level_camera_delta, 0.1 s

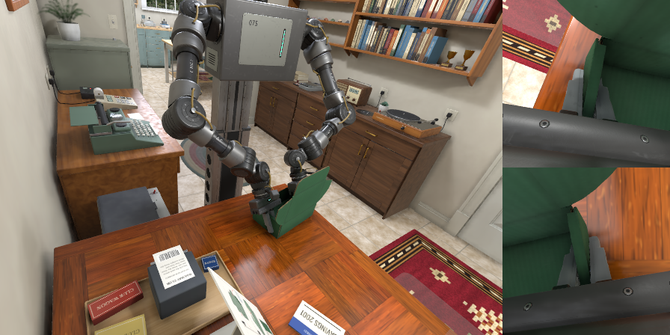R 158 642 658, 38 83 -42, -74 0 -67, 10. L 313 646 800, 37 83 -41, -74 0 -68, 9. Base. Camera 668, 7 52 85, 99 -13 0

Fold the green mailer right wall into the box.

R498511501499500499498 L500503500499501498497 B500500500
